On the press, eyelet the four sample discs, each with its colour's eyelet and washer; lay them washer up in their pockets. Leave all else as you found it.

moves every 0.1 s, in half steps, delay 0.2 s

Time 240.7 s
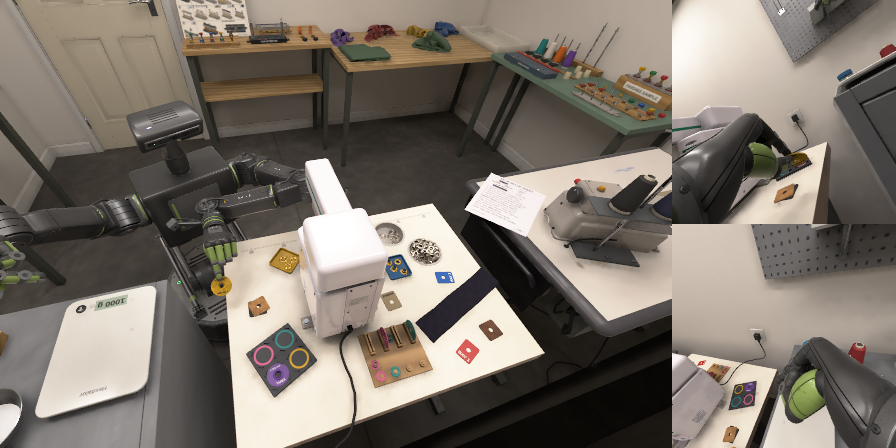C547 R398590308569570520531498405000t521544580i517548625m506544574r490540566l478539560e329622353 L435662354529557423463581546000t515459625i516447626m506456564r490457557l478459552e482650431

L579494434521480508500e495496496
L577494435520480506500e488496489
L577494435520480506500e481496481
L576494434520480506500e474496474
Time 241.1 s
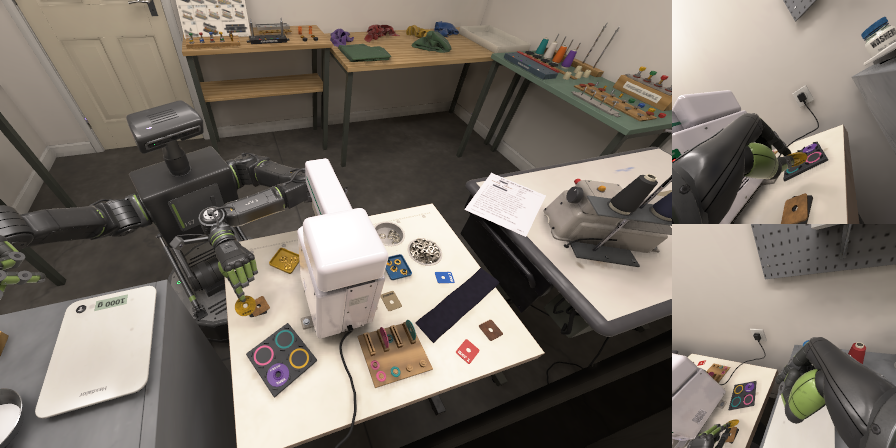C547 R398590308569570520531498405000t521544580i517548625m506544574r490540566l478539560e329622353 L452663340535570438451570552000t515459625i516447626m506456564r490457557l478459552e483650432

L578494432520478506500e465494467
L576494434519480507500e457496461
L575494435519480507500e446498456
L563498446515484505500
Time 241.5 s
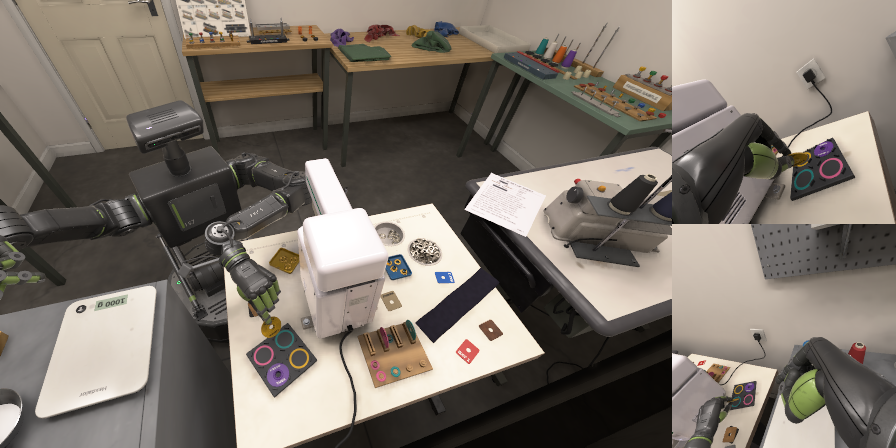C547 R398591308569570520530498405000t521544580i517548625m506544574r490540566l478539560e329622353 L470663326539581457439558554000t515459625i516447626m506456564r490457557l478459552e478649427

L550504459510490501500
L537510472504496500500
L524510482
L514506492
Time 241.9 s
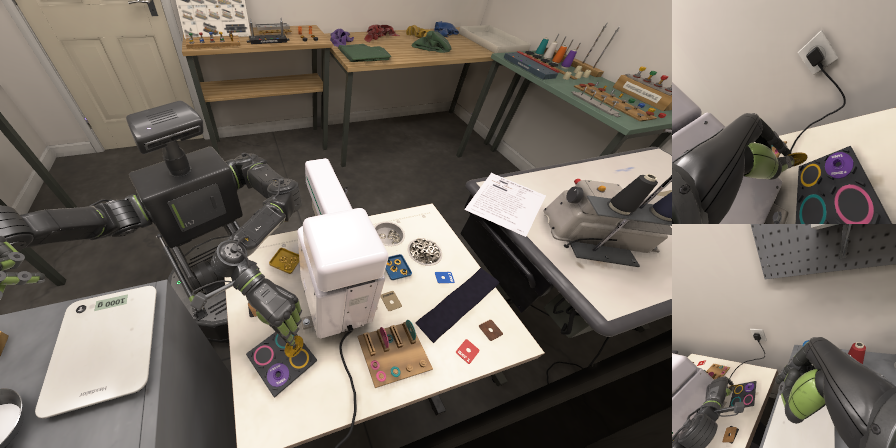C547 R398591308569569520530498405000t521544580i517548625m506544574r490540566l478539560e329622353 L483664316539587469431550553000t515459625i516447626m506456564r490457557l478459552e467650418

hold
hold
hold
L499498503500498500500
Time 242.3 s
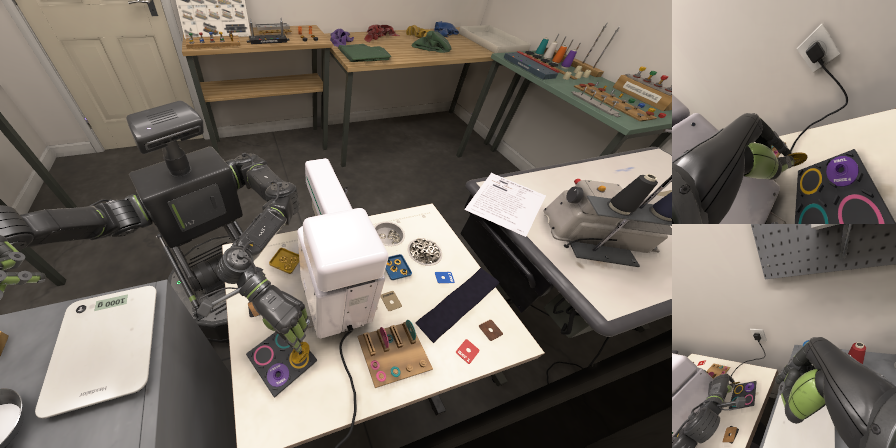C547 R398591308569570520531498405000t521544580i517548625m506544574r490540566l478539560e329622353 L485665314539587469432550553000t515459625i516447626m506456564r490457557l478459552e466651416

hold
L501504502
L501512502
L503520501
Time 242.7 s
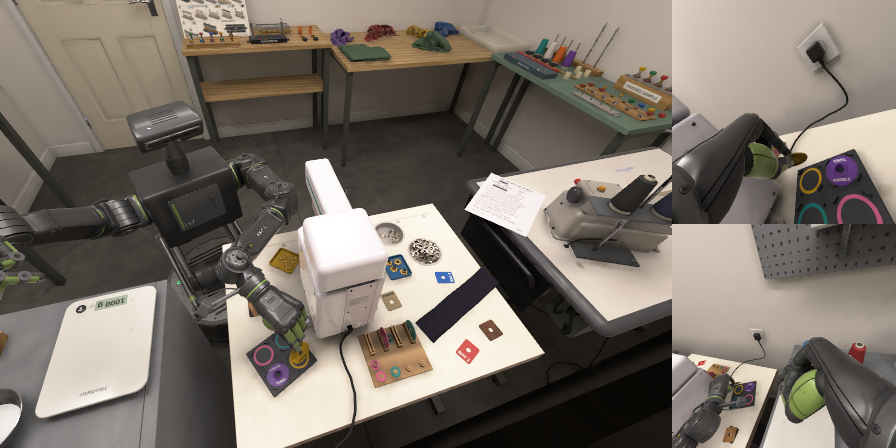C547 R398591308569569521531498405000t521544580i517548625m506544574r490540566l478539560e329622353 L485666314540587470431550553000t515459625i516447626m506456564r490457557l478459552e466651416

L504522502
L504518502
L502512503
L499506503t501496499i501504499
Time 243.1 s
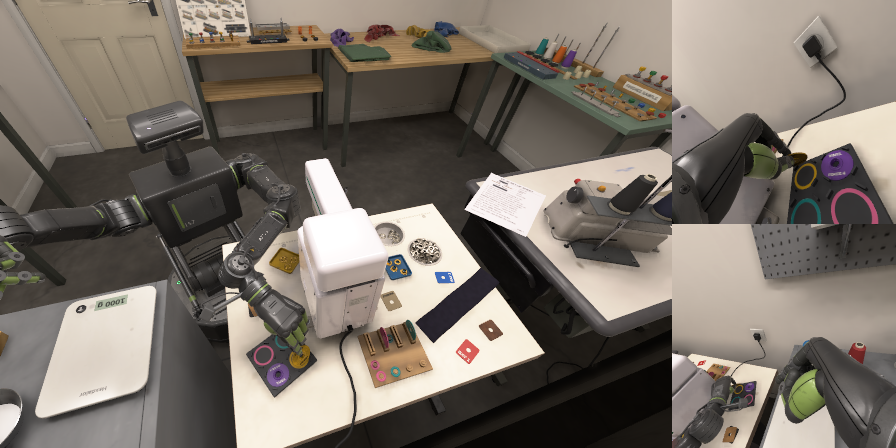C547 R398591308569569521530498405000t521544580i517548625m506544574r490540566l478539560e329622353 L486670314540587470431550553000t515459625i516447626m506456564r490457557l478459552e467653416

Lt500499500i500501500
L501498502t500502500i500498500
Lt500504500i499496500
Lt500509499i499491499m500500502r500500502l500500502
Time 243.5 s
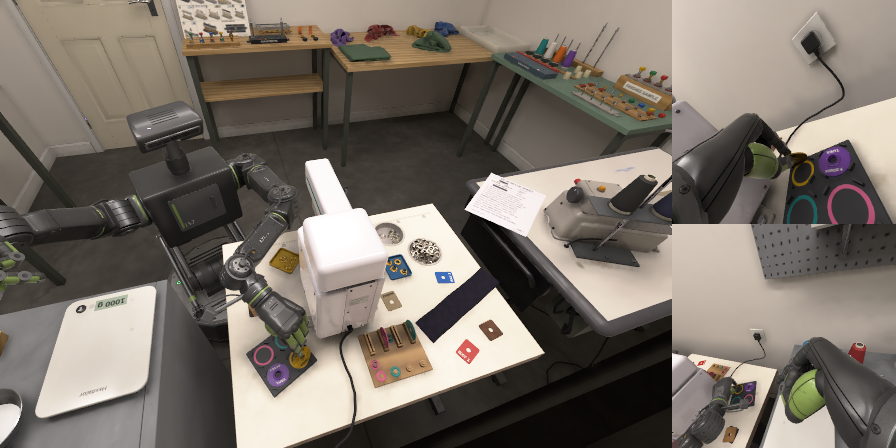C547 R398591308569569521531498405000t521544580i517548625m506544574r490540566l478539560e329622353 L486672314540587470431550553000t515460625i516445626m506456564r490457557l478459552e467655416

L499498503i499492499r500502504l500500503
Lt500505500i500496500m500501507r500500504l500500503
Li500499500r500502506l501502504
L499498506m500500505
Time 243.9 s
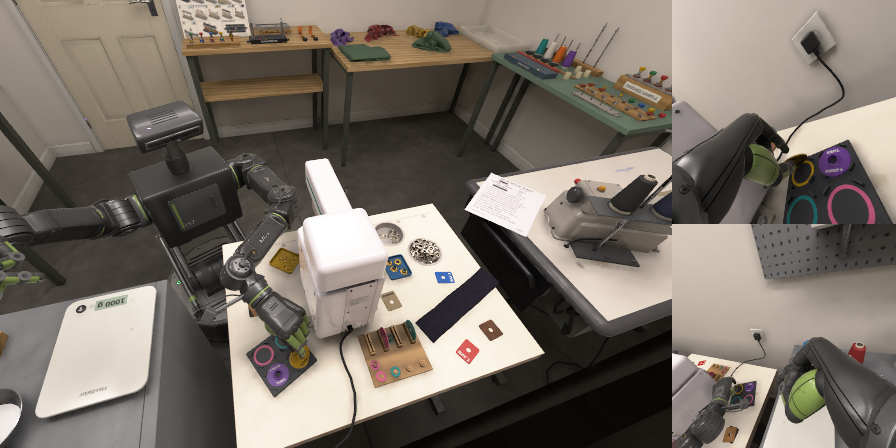C547 R398591308569569521531498405000t521544580i517548625m506544574r490540566l478539560e329622353 L486672314540587470431550553006t515468624i515438625m507456566r490459560l478459555e467655416

L495498508m500500502l501501503
L492500510m500500502r500500502
L489508512m500500502
L489514512l500500501
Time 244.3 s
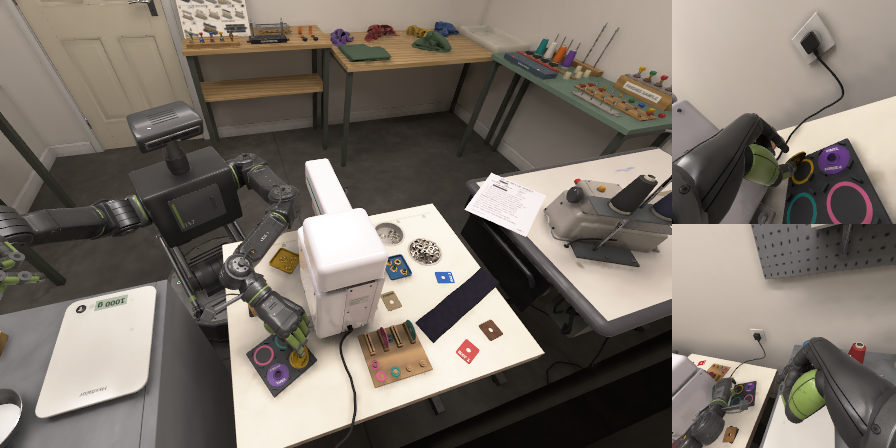C547 R398591308569569521531498405000t521544580i517548625m506544574r490540566l478539560e329622353 L485672315540587470431550553007t515469625i516438625m507457572r490460565l479461559e468655416

L490516511e506498506
L492516510e505500504
L494514509
L494512506
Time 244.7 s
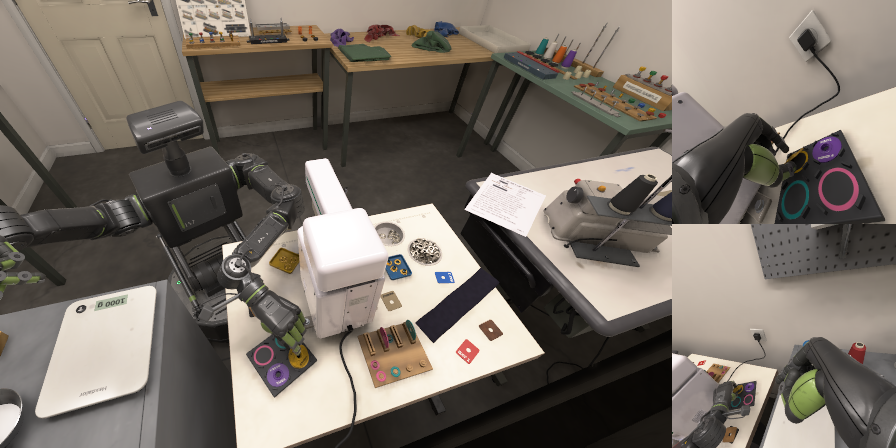C547 R398591308569569521530498405000t521544580i517548625m506544574r490540566l478539560e329622353 L482675316540587470431550553007t515469625i516438625m507456574r490460566l479461560e469655417

L493506507
hold
L503496501
L510496496
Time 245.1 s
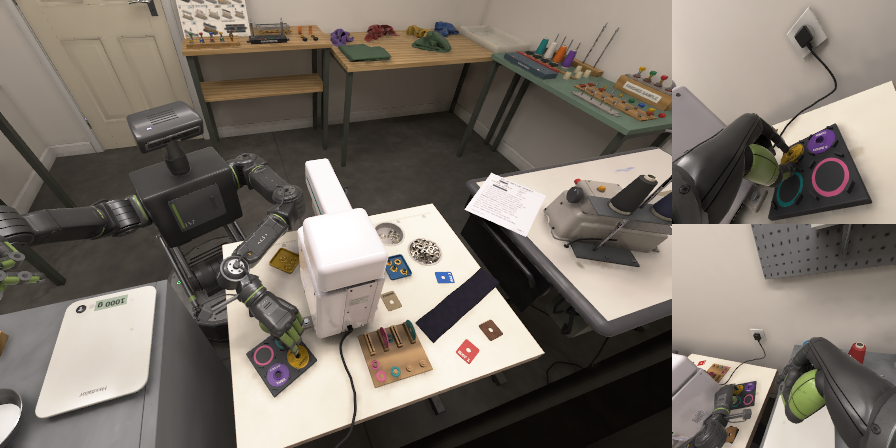C547 R398591308569569521531498405000t521544580i517548625m506544574r490540566l478539560e329622353 L481678318540587470431550553007t515469625i516438625m507456574r490460566l479461560e470656418

L510498494
L508498495
hold
L501492502
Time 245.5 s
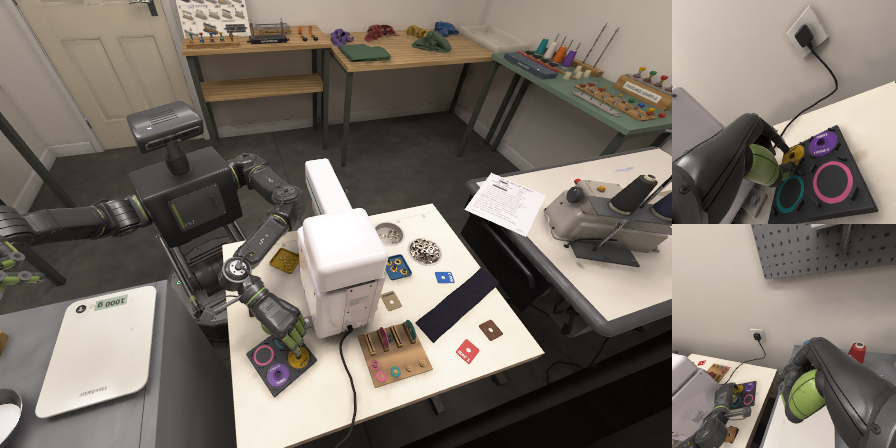C547 R398591308569569520531498405000t521544580i517548625m506544574r490540566l478539560e329622353 L483678316540587470431550553007t515469625i516438625m507456574r490460566l479461560e470656418

L498482504
L495466508
L490448511
L490452511
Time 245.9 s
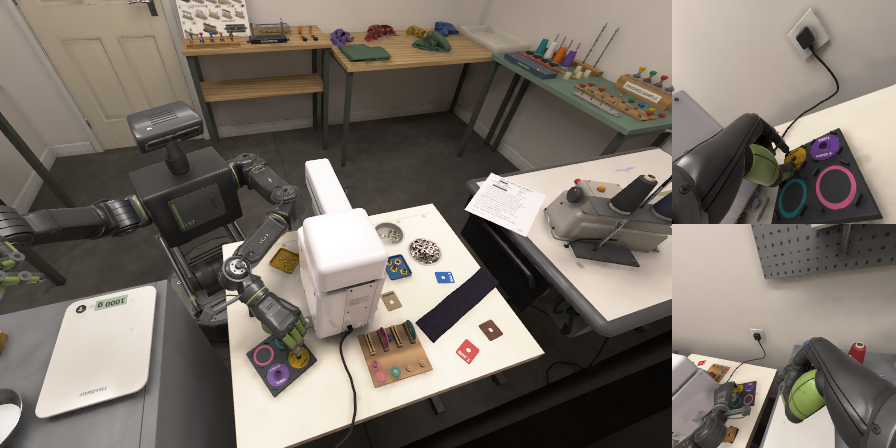C547 R398591308569569521531498405000t521544580i517548625m506544574r490540566l478539560e329622353 L483675316540587470431550553007t515469625i516438625m507456574r490460566l479461560e470656417

L494472506
hold
hold
hold
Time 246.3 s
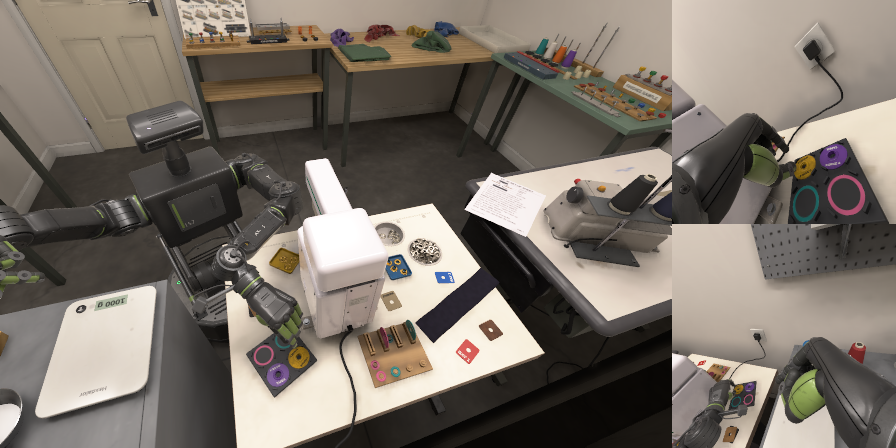C547 R398590308569569520531498405000t521544580i517548625m506544574r490540566l478539560e329622353 L481668317540587470431550553007t515469625i516438625m507456574r490460566l479461560e468652418

Lt500501500i500498501
Lt500510502i499487503
L500498504t500525502i499472502
Lt500535499i500465498
Lt500533496i500471495
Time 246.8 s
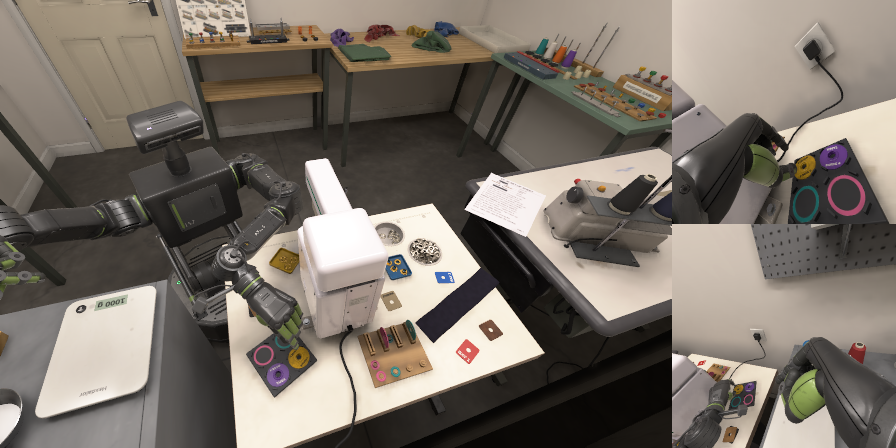C547 R398591308569569521531498405000t521544580i517548625m506544574r490540566l478539560e329622353 L481668317540587470431550553016t515474626i515429628m507456574r490460566l479461560e468652418

Li501483496
Lt500510498
hold
hold
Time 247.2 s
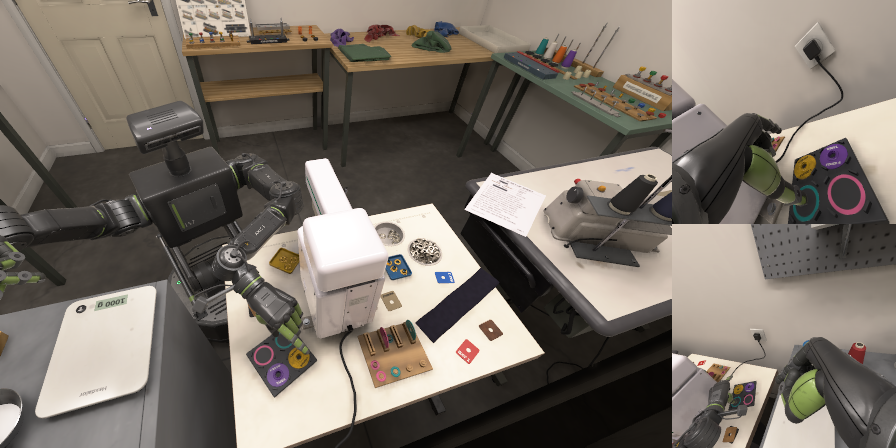C547 R398591308569569521531498405000t521544580i517548625m506544574r490540566l478539560e329622353 L481668318540587470431550553070t515510623i515395624m507456574r490460566l479461560e469652418

hold
L492480505503500493500t500489502i499512502
L482460509506502487500
L472436512508502479500t500487501i500512501e472458496
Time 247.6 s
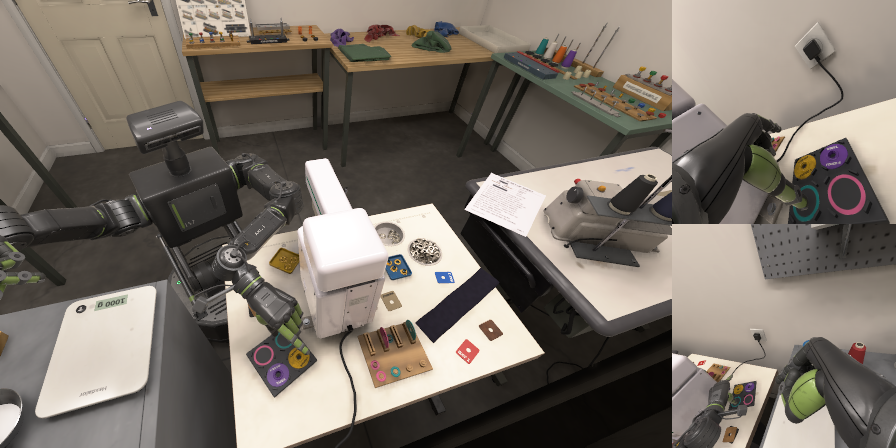C547 R398591308569569521531498405000t521544580i517548625m506544574r490540566l478539560e329622353 L481668318540587470431550553072t515512623i516394624m507456574r490460566l479461560e469652418

L466420517512502474500t500490496i500511492e461446498
L462408526514502470500t500491493i500510489
L466410536514502470500t500490486i501511483
L474412549511502472500t501491485i502510488
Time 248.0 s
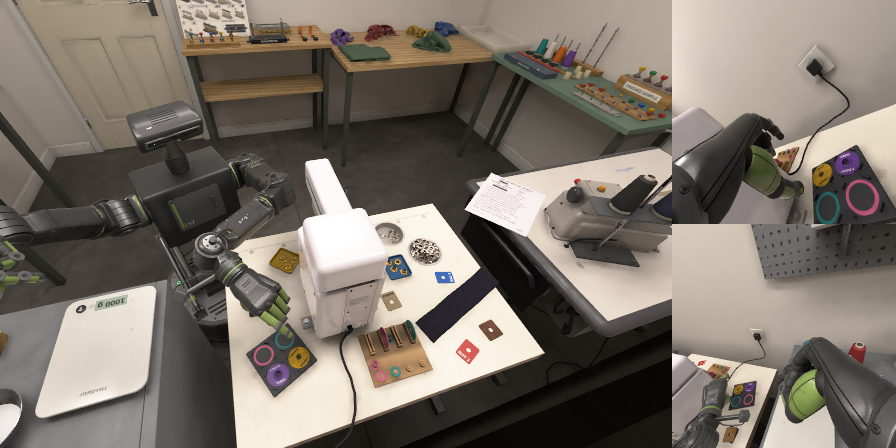C547 R398591308569569521531498405000t521544580i517548625m506544574r490540566l478539560e329622353 L475653320554581476441556558045t515495623i515414622m507456574r490460566l479461560e463644417

L483420563509502476500t501489489i501510494
L494430574506500480500t501488495i501510499
L501436582506500482500t501490498i501505500e527454554
L506444588505500485500t501497499i501505500e532456563
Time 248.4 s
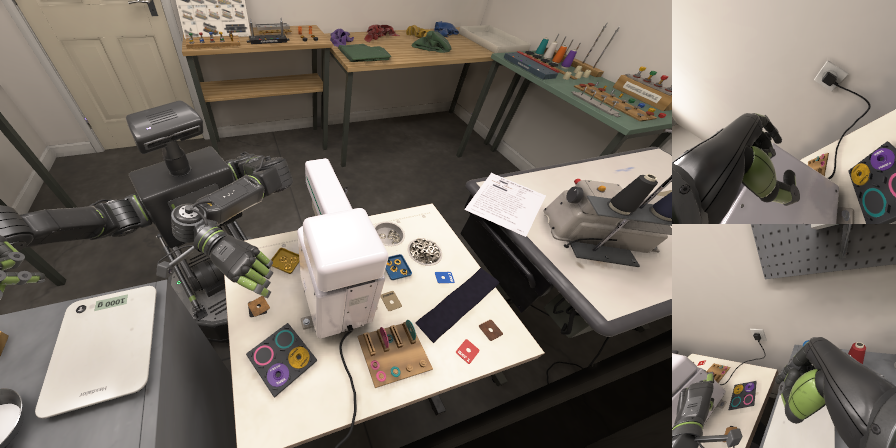C547 R398591308569569521531498405000t521544580i517548625m506544574r490540566l478539560e329622353 L470635332569570481454562564026t516482608i516427608m507456574r490460566l479461560e461633422

L509450594501500487500
L513456596501500490500t500501500i500502500
L516460598502500492500t500498500
L519464599501500494500t500497500
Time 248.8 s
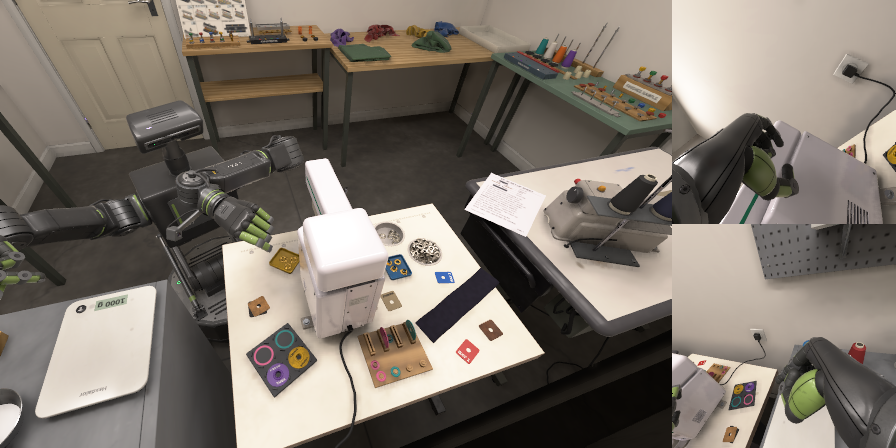C547 R398591308569569521531498405000t521544580i517548625m506544574r490540566l478539560e329622353 L471623351576562482462565565017t517477606i518433608m507456574r490460566l479461560e468624435

L521470598500500496500t500500499i500502499e536486577
L522472599498500497500t500498499i501504499m500500498r500500498l500500498
L522472599498500497500t500499500i500501500m499500500r500500499l501500500
L523474601t500496499i500502499m500500499r500500498l500500499
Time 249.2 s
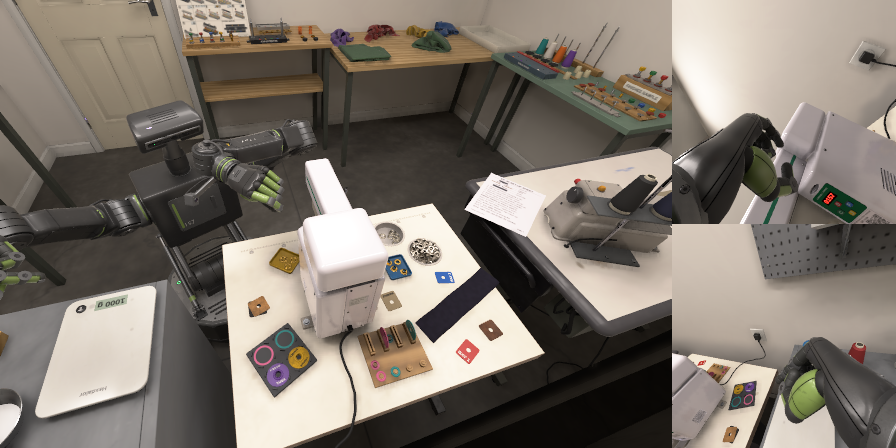C547 R398591308569569521531498405000t521544580i517548625m506544574r490540566l478539560e329622353 L475616372579558482465567565015t517475606i517434607m507456574r490460566l479461560e477621451

L523478601499498498500t500499501i499497501m500500501r500500501l500500501
L523482601497498499500m500500501e520504593
L525486600496500500500t500501501e513504605
L524486603495500503500e516518598
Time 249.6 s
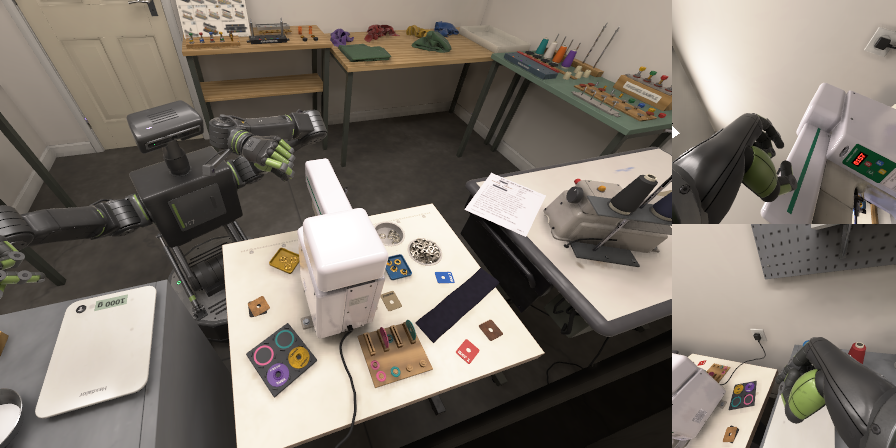C547 R398590308569569521531498405000t521544580i517548625m506544574r490540566l478539560e329622353 L480611394580556481467569564011t517472606i517435607m506456573r490460565l478461559e484622469

L526490602493500504500e521532586
L529496600490498506500e520544582
L532502600489498509500e519552583
L534510599487500513500e513560581
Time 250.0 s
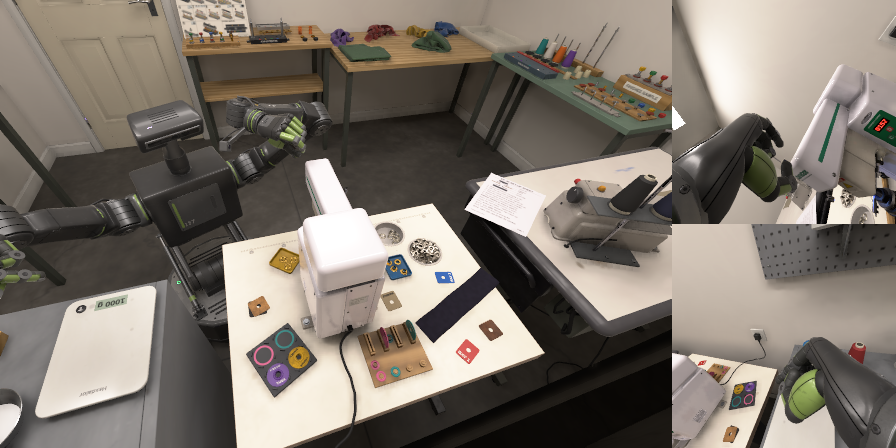C547 R398590309569569520531498405000t521544580i517548625m506544574r490540566l478539560e329622353 L485608416579557477466572560013t517473607i517433608m506456574r490460566l478461560e487626490

L534514596483500515500
L534520589483498518500
L534520580483498518500
L525516560487498513500
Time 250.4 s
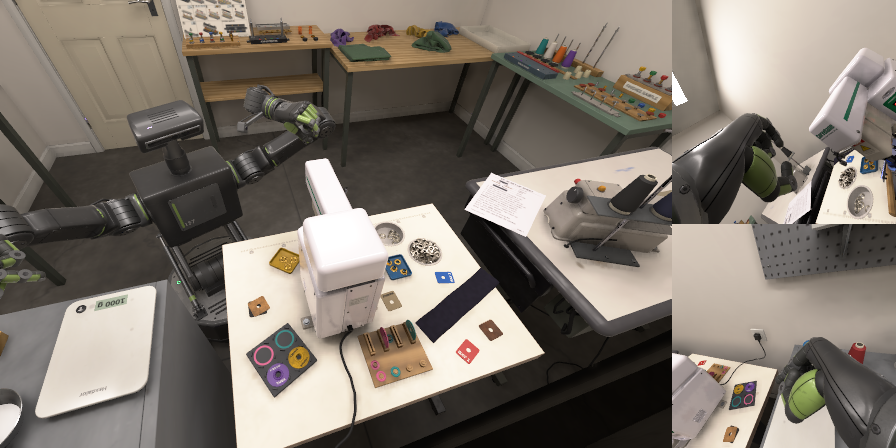C547 R398590309569570520531498405000t521544580i517548625m506544574r490540566l478539560e329622353 L491611438574561471459575552013t517473607i517433608m506456574r490460566l478461560e491639508

L517512539492498510500
L508504516
hold
L499498498500500500500
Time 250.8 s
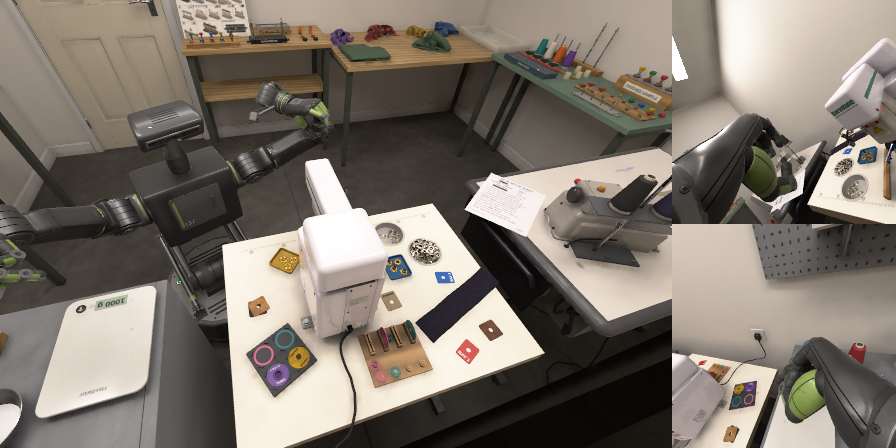C547 R398590309569570520531498405000t521544580i517548625m506544574r490540566l478539560e329622353 L496615450568564466451575544013t517473607i517433608m506456574r490460566l478461560e491651518

hold
hold
R499490498e500490500 L501488497e502490499
R499472498e500474500 L501472497e502474499
R500458500e501458502 L499458498e502460499
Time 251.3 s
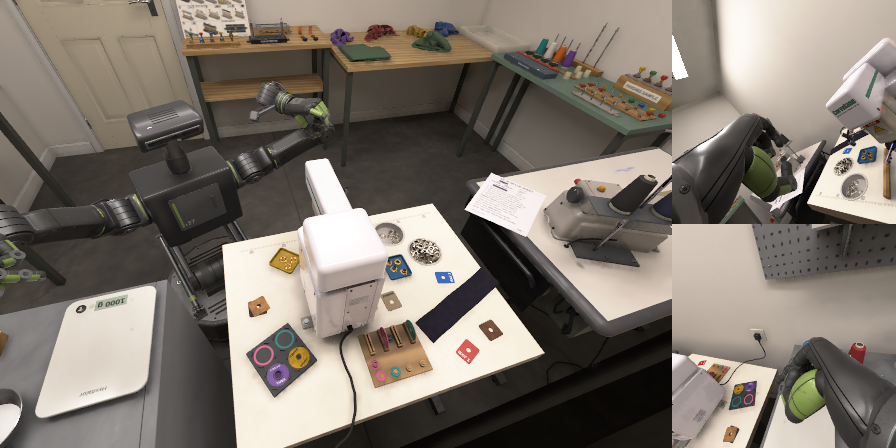C547 R398590309569570520531498405000t521544580i517548625m506544574r490540566l478539560e329622353 L496615450568564466451575544013t517473607i517433608m506456574r490460566l478461560e491652519

R502452499e504454502 L500454500e501456497
R501456497e503456501 L500456500e500458500
R501466497e493466497 L502466499e499464503
R499482498e492484495 L499482498
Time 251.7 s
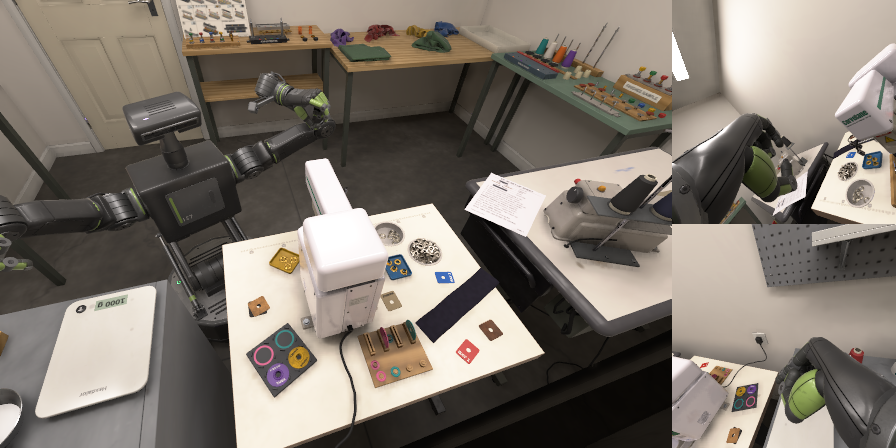C547 R398582309569570520531498405000t521544580i517548625m506544574r490540566l478539560e329614354 L496607450568564466451575544013t517473607i517433608m506456574r490460566l478461560e491644518

R499496498
hold
hold
hold
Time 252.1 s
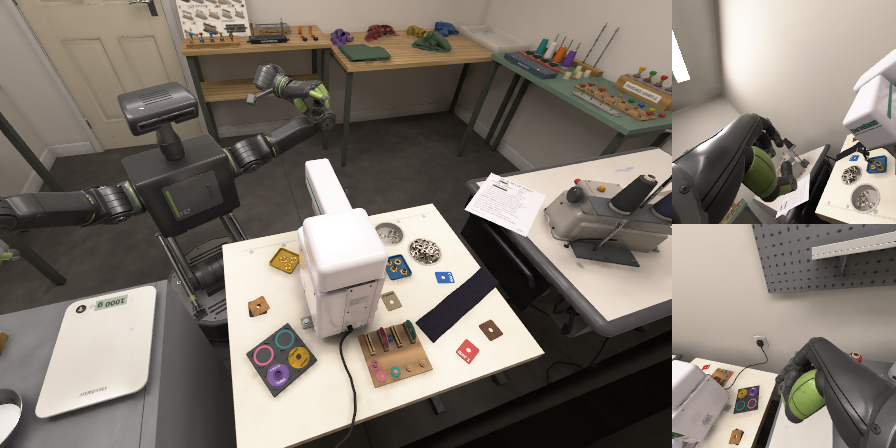C547 R398578309569570520530498405000t521544580i517548625m506544574r490540566l478539560e328609353 L496603449568564466451575544013t517473607i517433608m506456574r490460566l478461560e491639518

hold
B499502497
B498507491
B496514482
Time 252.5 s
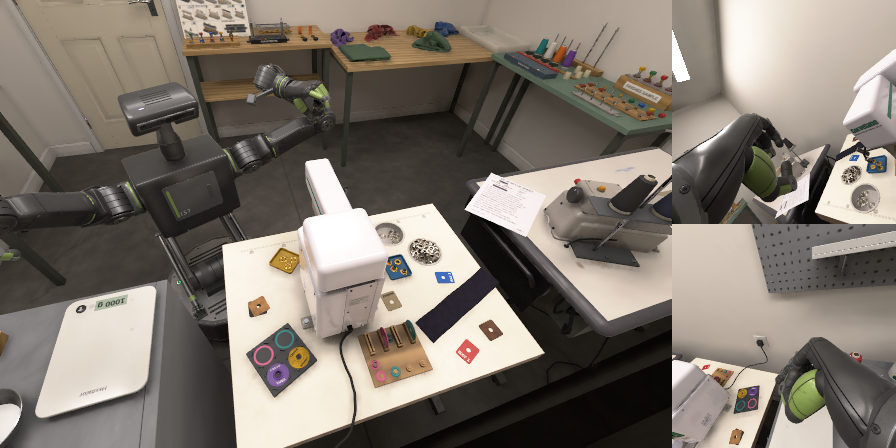C547 R398578309569570520531498405000t521544580i517548625m506544574r490540566l478539560e329609353 L496602449568564466451575544013t517473607i517433608m506456574r490460566l478461560e491639518

B495521474
B493527466
B492533459
B491538453
